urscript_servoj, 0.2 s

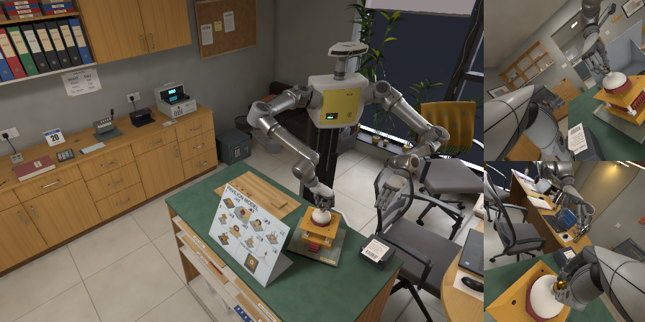R joints 82 65 -94 97 116 -35 -35, 669 -240 220, -1 -2 -100, 38 93 -2, 12, tips 16 36 134, 26 66 135, 6 62 135, -11 45 63. L joints 49 44 -61 105 32 -32 36, 696 29 232, 28 -31 -91, -62 67 -42, 104, tips 9 10 133, 25 -112 135, 6 -113 135, -11 -113 131. Torso joints 914. Base. Camera 1665 -642 1183, -83 3 -56, 7 100 -5
servoj([1.4256, 1.1302, -1.6478, 1.6954, 2.0246, -0.6098, -0.6062]) # right
rq_move(226) # right
set_thumb([0.016, 0.036, 0.134]) # right
set_index([0.026, 0.066, 0.135]) # right
set_middle([0.006, 0.062, 0.135]) # right
set_ring([-0.011, 0.045, 0.063]) # right
servoj([0.8559, 0.7615, -1.0716, 1.8298, 0.5596, -0.5625, 0.6267]) # left
rq_move(0) # left
set_thumb([0.009, 0.010, 0.133]) # left
set_index([0.025, -0.112, 0.135]) # left
set_middle([0.006, -0.113, 0.135]) # left
set_ring([-0.011, -0.113, 0.131]) # left
set_torso([0.914])
set_base([0.000, 0.000, 0.0000])

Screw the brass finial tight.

servoj([1.5602, 1.1495, -1.9133, 1.8271, 1.7047, -0.3426, -0.0675]) # right
rq_move(255) # right
set_thumb([0.017, 0.042, 0.133]) # right
set_index([0.025, 0.062, 0.134]) # right
set_middle([0.006, 0.061, 0.134]) # right
set_ring([-0.011, 0.046, 0.062]) # right
servoj([0.8551, 0.7600, -1.0720, 1.8268, 0.5593, -0.5605, 0.6260]) # left
set_base([0.000, 0.000, -0.0002])
